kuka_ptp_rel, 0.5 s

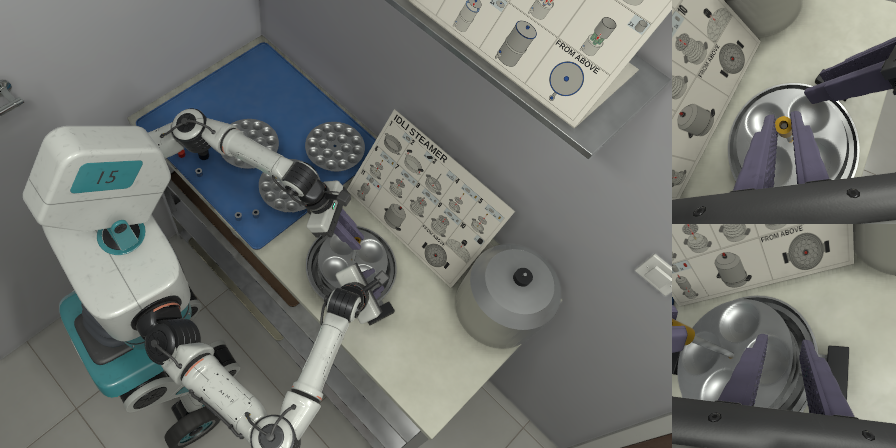R joints 126 78 -117 112 -89 56 46, 537 -334 985, 60 24 -77, -6 -94 -34, 38. L joints 109 -14 -88 54 -84 65 20, 542 -240 1051, 36 -45 -82, -78 -62 0, 17. Torso joints 289. Base. Camera 55 -707 2394, 31 35 -88, 82 -57 6

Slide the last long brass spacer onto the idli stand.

L: PTP_REL {A1 -4.95, A2 1.64, A3 -4.45, A4 5.70, A5 -4.23, A6 -5.67, A7 4.24}
L: GRIP(0.0)
